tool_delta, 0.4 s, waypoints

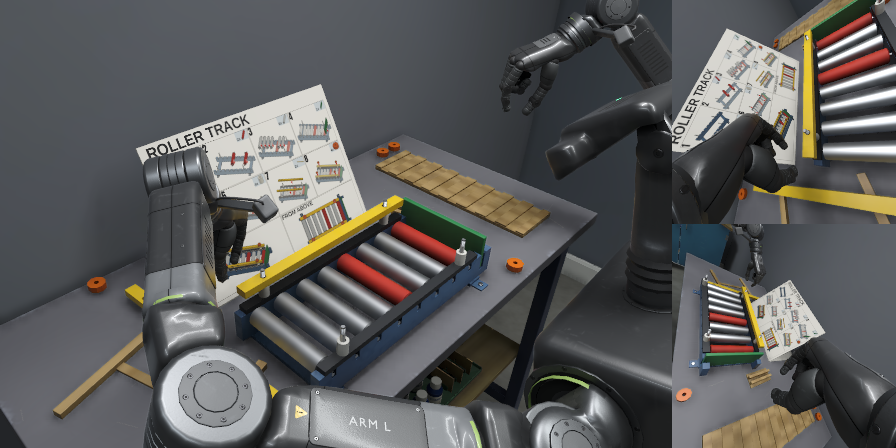R 344 411 997, -17 98 -2, -98 -17 -10, 13, tips 15 27 125, 15 66 125, 7 43 74, -10 40 66, -21 39 59. L -151 546 684, -7 100 -3, -24 -5 -97, 17, tips 15 -24 124, 15 -69 126, 6 -43 74, -10 -40 66, -21 -39 59. Base. Camera 693, 1 56 83, 100 -2 0

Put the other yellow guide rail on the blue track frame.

R500500500500500500501t500500500i500499500m500500500l500500500 L471543560506505544499t500500500i500500500m500500500r500500500l500500500 B500500500
